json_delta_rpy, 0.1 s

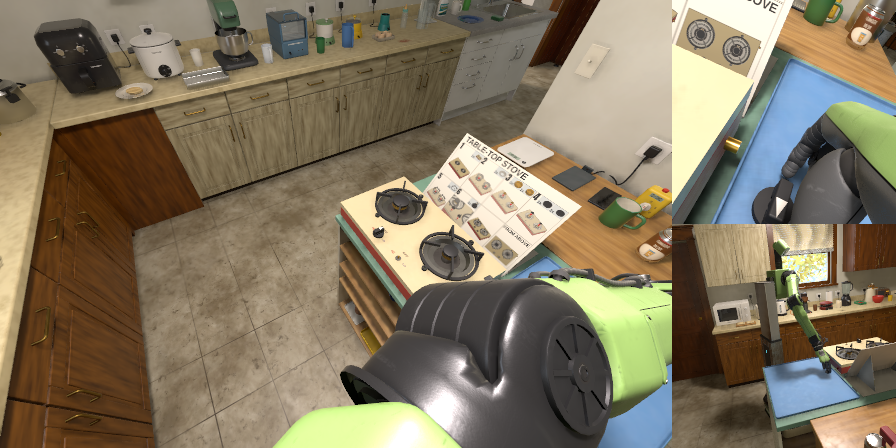R 6 -656 880, 17 -8 -98, -34 -94 2, 33, tips 15 13 124, 15 80 125, 6 43 74, -10 40 66. Base. Head -45 50. Camera 104 -55 1671, 46 -45 -77, -71 -71 0

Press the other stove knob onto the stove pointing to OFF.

{"arm": {"grip": 0.30, "thumb": {"thumb_x": 0.4, "thumb_y": 4.6, "thumb_z": 0.0}, "index": {"index_x": 0.4, "index_y": -4.6, "index_z": 0.1}}}
